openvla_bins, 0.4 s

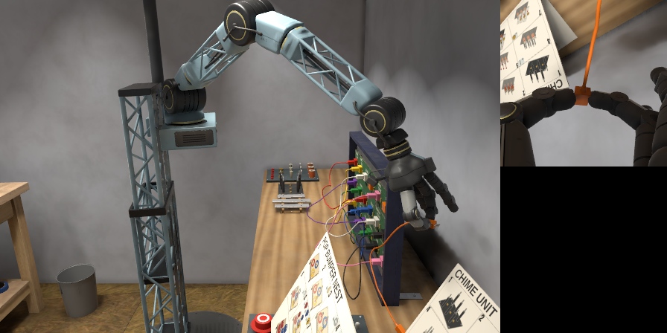R 428 135 957, 42 91 5, 62 -32 72, 14, tips 0 -22 158, 30 95 176, 0 16 160, -30 94 177. Base. Camera 753, -5 -96 -28

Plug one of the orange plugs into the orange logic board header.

129 122 126 128 128 128 0 128 128 128 128 128 128 128 128 128 128 128 128 128 128 128
